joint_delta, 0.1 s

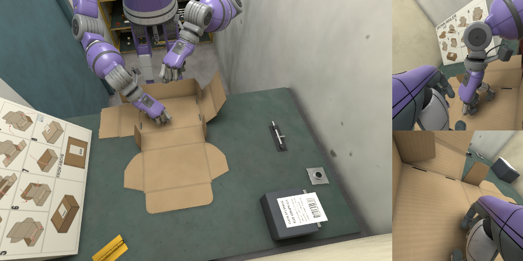R joints 57 11 -42 59 53 -57 -32, 565 -19 861, 0 0 -100, 58 81 0, 23, tips 14 21 105, 17 74 106, 6 44 72, -10 41 64. L joints 50 29 -34 104 50 -69 -4, 512 64 1014, 12 -12 -98, -69 70 -18, 28, tips 16 -17 106, 16 -77 108, 6 -43 74, -10 -41 66. Torso joints 516. Base. Camera 1073 72 1557, -52 6 -85, 16 99 -3

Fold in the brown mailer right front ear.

R502526504582490445552503t502498501i499501502m500500499r500500500 L505489494416522544434499t500499500i500500500m500500500r500500499 B500500500
